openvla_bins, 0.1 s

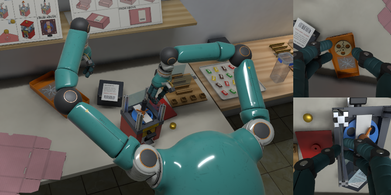R 43 7 1567, -19 72 67, -81 27 -52, 1, tips 0 -9 146, 12 9 147, -12 8 147. L -272 -95 1505, -12 70 70, -83 32 -45, 31, tips 0 25 145, 12 -24 147, -12 -24 146. Base. Camera 1318, 12 -70 -70

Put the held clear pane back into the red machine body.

128 128 128 128 128 128 17 128 126 128 128 130 128 128 130 128 128 128 128 128 128 128 64 128 128 128 128 128 128 128 128 128 128 128 128
